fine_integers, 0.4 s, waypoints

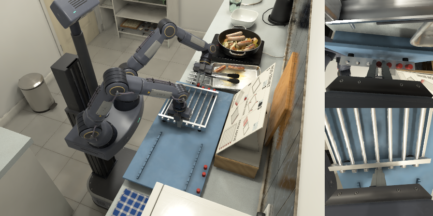R 446 22 98, 0 0 -100, 100 1 0, 0. L 447 361 95, 0 -84 -54, 100 1 0, 15. Base. Camera 744 -814 1164, -29 62 -73, 92 38 -5
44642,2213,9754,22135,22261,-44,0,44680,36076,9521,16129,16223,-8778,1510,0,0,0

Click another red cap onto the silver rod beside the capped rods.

44668,2514,9786,22141,22281,-23,0,44528,35358,9407,16130,16222,-8782,11,1,9,3
